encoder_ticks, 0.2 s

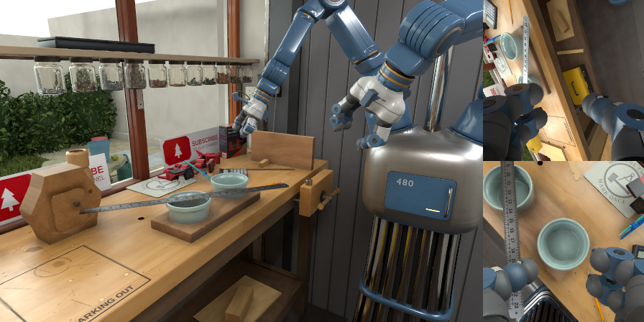R joints 44 12 1 122 95 -14 -11, 363 -525 243, 34 -36 -87, -72 -69 0, 46, tips 0 -35 108, 15 33 109, -15 34 109. L joints -18 62 4 50 11 74 -91, 566 -114 320, -18 -52 -84, 27 79 -54, 36, tips 0 30 116, 15 -29 117, -15 -28 117. Torso joints 358. Camera 1233 47 441, -80 -53 -28, -55 83 0
2546,2187,2057,3432,3126,1892,1923,46,0,-35,108,15,33,109,-15,34,109,1842,2753,2089,2616,2178,2892,1014,36,0,30,116,15,-29,117,-15,-28,117,358

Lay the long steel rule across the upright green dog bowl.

done
